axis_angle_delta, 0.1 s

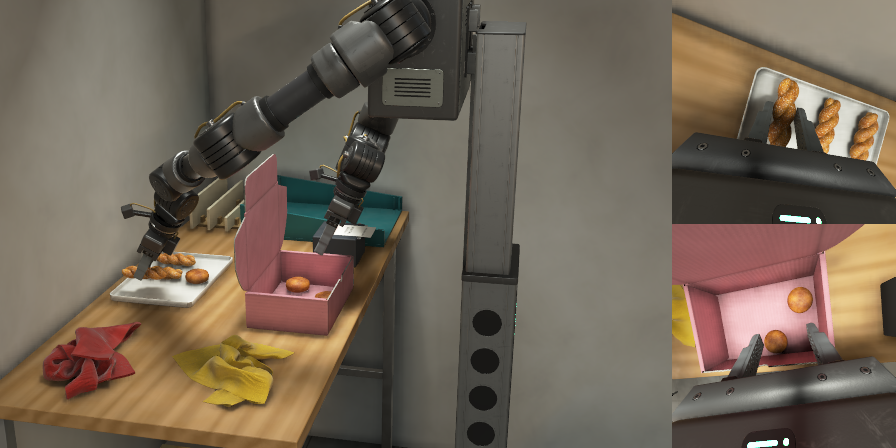R 250 55 132, 42 6 -91, 5 -100 -5, 61. L 657 115 62, 48 -8 -88, 5 -99 12, 31. Base. Camera -165 1893 828, 19 -93 -33, -98 -20 0

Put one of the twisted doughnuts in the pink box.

right position: 2.1 -5.0 -0.2; rotation: 0.64 -0.77 0.05 3.3; gripper: 5.8
left position: -0.8 0.9 2.7; rotation: 0.27 0.27 -0.92 6.4; gripper: 3.0
base: 0.0 0.0 0.0
